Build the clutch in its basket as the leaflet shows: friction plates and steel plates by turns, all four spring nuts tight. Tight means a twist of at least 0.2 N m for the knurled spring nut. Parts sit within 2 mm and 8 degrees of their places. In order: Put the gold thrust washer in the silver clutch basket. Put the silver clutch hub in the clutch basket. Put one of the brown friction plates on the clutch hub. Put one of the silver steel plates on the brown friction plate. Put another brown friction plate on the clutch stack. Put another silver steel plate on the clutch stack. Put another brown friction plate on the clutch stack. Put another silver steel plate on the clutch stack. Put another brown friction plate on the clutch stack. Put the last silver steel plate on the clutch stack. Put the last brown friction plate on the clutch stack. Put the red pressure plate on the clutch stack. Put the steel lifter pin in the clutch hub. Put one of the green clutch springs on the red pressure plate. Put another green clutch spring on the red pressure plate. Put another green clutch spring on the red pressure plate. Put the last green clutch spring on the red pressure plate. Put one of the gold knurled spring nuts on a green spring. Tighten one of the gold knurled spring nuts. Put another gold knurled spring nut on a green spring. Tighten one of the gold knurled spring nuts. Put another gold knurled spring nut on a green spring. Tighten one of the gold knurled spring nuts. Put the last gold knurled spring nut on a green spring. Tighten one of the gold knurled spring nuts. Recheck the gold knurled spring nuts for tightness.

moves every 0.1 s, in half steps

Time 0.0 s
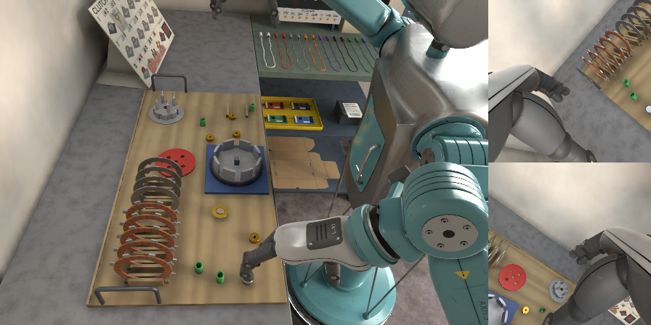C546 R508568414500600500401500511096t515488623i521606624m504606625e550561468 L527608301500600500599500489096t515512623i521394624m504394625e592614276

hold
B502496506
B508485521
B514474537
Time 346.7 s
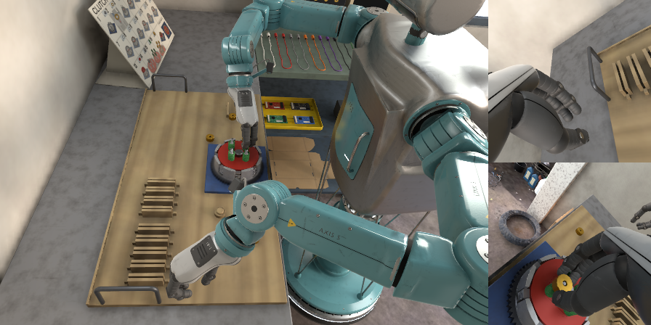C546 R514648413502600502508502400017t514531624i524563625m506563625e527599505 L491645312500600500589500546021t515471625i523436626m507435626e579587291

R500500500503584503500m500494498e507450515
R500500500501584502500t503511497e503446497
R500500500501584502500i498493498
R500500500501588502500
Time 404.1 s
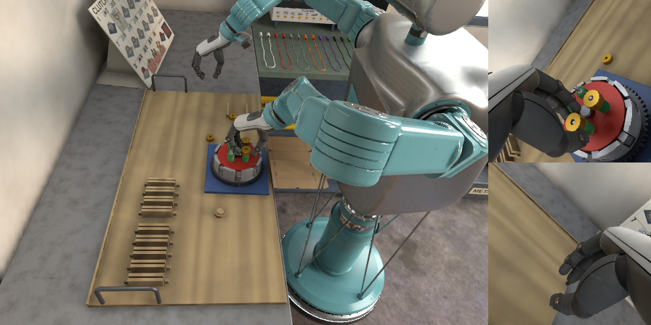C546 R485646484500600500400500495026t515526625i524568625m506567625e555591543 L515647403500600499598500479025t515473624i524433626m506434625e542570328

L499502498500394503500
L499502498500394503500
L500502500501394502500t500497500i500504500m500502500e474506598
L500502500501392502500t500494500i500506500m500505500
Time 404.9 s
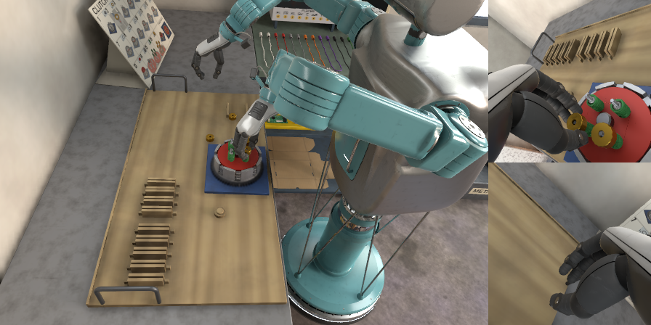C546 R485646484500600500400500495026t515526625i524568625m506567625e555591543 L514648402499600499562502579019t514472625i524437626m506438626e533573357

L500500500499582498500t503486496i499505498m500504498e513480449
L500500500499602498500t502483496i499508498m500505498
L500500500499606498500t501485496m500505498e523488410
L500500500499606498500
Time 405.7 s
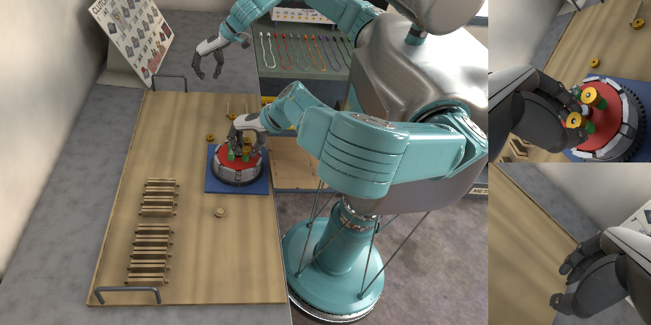C546 R485646484500600500400500495026t515526625i524568625m506567625e555591543 L514648402499600498588500452017t515470625i524437626m506438625e544571324

L500498500501520502500t500501500i500499500m500499500
L500500500500464500500t500501500i500499500m500499500e488496523
L500500500500418500500t500502500i500498500m500498500
L500500500501396502500t500502500i500498500m500498500e461486588
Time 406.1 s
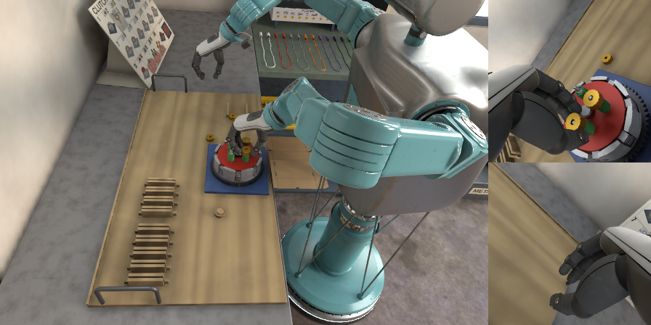C546 R485646484500600500400500495026t515526625i524568625m506567625e555591543 L514648403499600499598501478022t515472625i524435626m507435625e542571328

L499502498501392502500t501503500i500497500m500497500
L499502498501392502500m500497500
L500500500501394502500t500495500i499504500m500503500e474504595
L501500502498394501500t500493500i499506500m500505500
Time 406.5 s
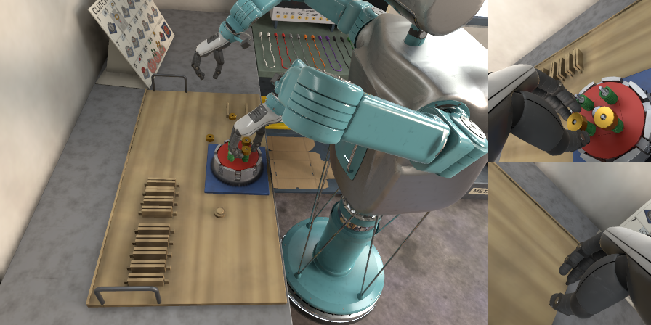C546 R485646484500600500400500495026t515526625i524568625m506567625e555591543 L514648402499600500584501554022t515472625i524435626m507435625e535571347

L501500502498400501500i500506500m500505500
L500500500500434500500t501499499i500502499m500505500
L500500500500480500500t502494498i500503499m500501499
L500500500499536498500t503488497i499505498m500503498
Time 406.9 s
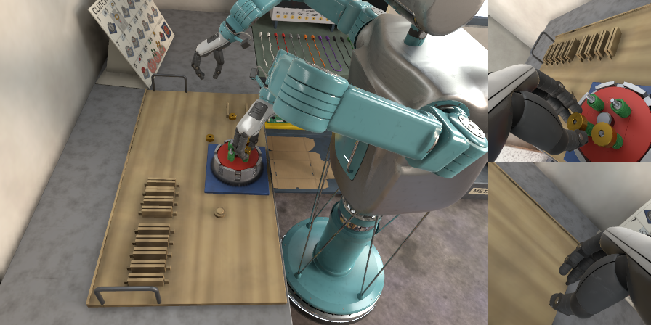C546 R485646484500600500400500495026t515526625i524568625m506567625e555591543 L514648402499600499559502581019t513472625i524437626m507438626e533573357

L500500500499582498500t503483496i499507498m499504498e513480449
L500500500499602498500i498508498m499505498
L500500500499606498500e524486414
L498500501499606498500i498509497m500505498
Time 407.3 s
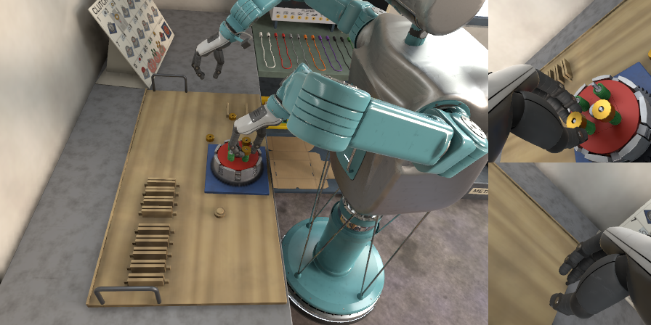C546 R485646484500600500400500495026t515526625i524568625m506567625e555591543 L514648402499600498599501516017t515469625i524437626m506438625e536570343

L500500500500606500500e537502399
L500500500500606497500
L500500500499598498500t501489497i499507498m500504499
L500498500500564500500t500497499i500503499m500501499
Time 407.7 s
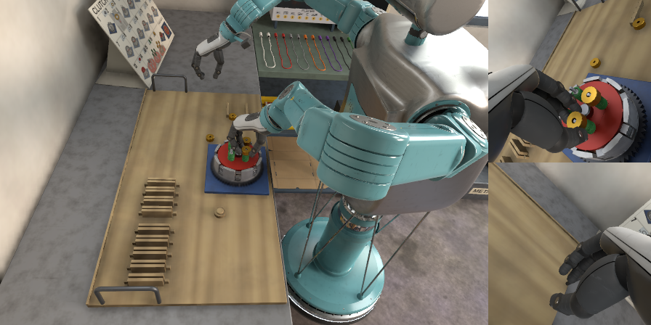C546 R485646484500600500400500495026t515526625i524568625m506567625e555591543 L514648402499600498588500452017t515469625i524436626m506439625e544572324

L501498502502528499500t500501500i499500500m500499500
Lt500501500i500499500m500498500
L501500502500500500500t500502500i500498500m500498500
Lt500502500i500498500m500498500
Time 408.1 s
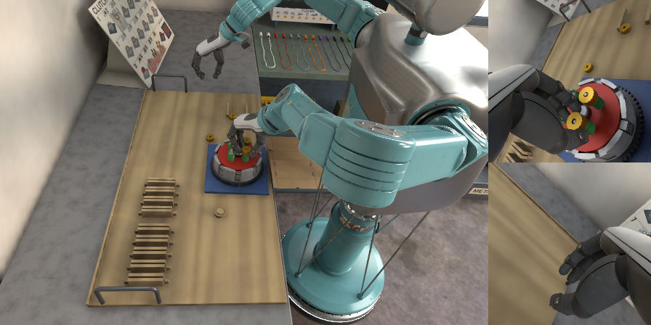C546 R485646484500600500400500495026t515526625i524568625m506567625e555591543 L514648403499600499581500442022t514472625i524434626m506436625e545572321

L500500500t500503500i500497500m500497500
hold
L500500500500492500500i500499500m500499500
L500500500500456500500e484494528
L500502500500418500500t501500500i500501500
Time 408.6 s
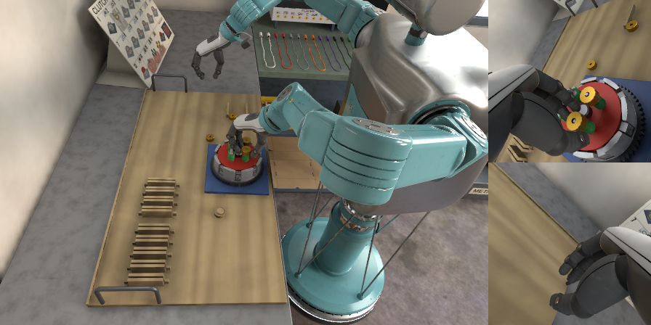C546 R485646484500600500400500495026t515526625i524568625m506567625e555591543 L515648402499600498588500453027t514474625i524432626m506433625e544572324

L498500501501398502500m501500500e459492587
L499502498501394502500m500499500
L500504497501394502500e467498599
L500502500500392503500t500495499i500505499m500502500
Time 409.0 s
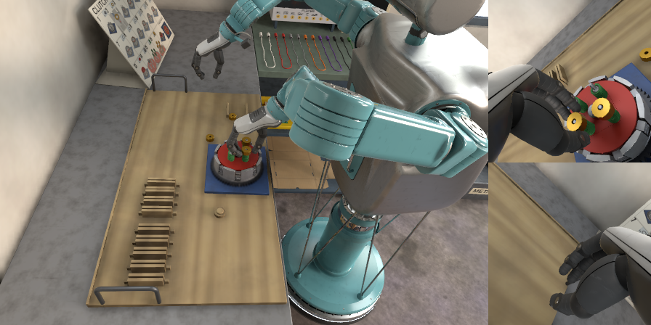C546 R485646484500600500400500495026t515526625i524568625m506567625e555591543 L514648403499600500598501517026t515474625i524433626m506433625e536571342

L498498501498392501500t500493499i500507499m500505500e479508589
L501500502500400500500t500494500i500506500
L500500500500436500500t501500500i500502500m500505500
L500502500500482500500t501499500m500501500
